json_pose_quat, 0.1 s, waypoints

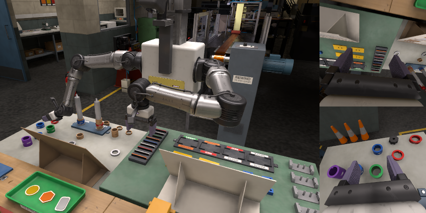R 216 -813 126, 6 -90 -44, -100 -6 0, 68. L 446 44 388, 0 0 -100, 0 -100 0, 94. Base. Camera 1111 425 865, -82 -37 -44, -42 91 2
{"right": {"position": [0.216, -0.813, 0.126], "rotation": [0.364, 0.618, -0.580, 0.386], "gripper": 0.068}, "left": {"position": [0.446, 0.044, 0.388], "rotation": [0.001, 1.000, 0.000, 0.000], "gripper": 0.094}, "base": [0.000, 0.000, 0.000]}

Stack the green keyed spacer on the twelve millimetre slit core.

{"right": {"position": [0.217, -0.818, 0.088], "rotation": [0.361, 0.621, -0.578, 0.388]}, "base": [0.000, 0.000, 0.001]}
